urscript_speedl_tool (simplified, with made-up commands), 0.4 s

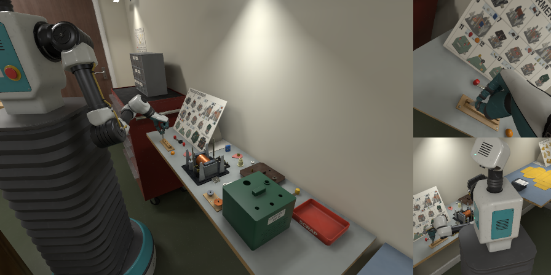R -270 463 1020, 1 100 1, 86 -1 52, 0, tips 15 38 124, 17 51 125, 6 44 68, -10 40 60, -21 40 55. Base. Camera 1333, -1 44 90, 100 3 0

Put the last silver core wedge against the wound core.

speedl(in_tool([-0.001, 0.000, -0.014, 0.00, 0.00, 0.00]), a=5)
rq_move(255)
set_thumb([0.000, 0.000, 0.000])
set_index([0.000, 0.000, 0.000])
set_middle([0.000, 0.000, -0.006])
set_ring([0.000, 0.001, -0.003])
set_little([-0.001, 0.003, -0.006])
set_base([0.000, 0.000, 0.000])
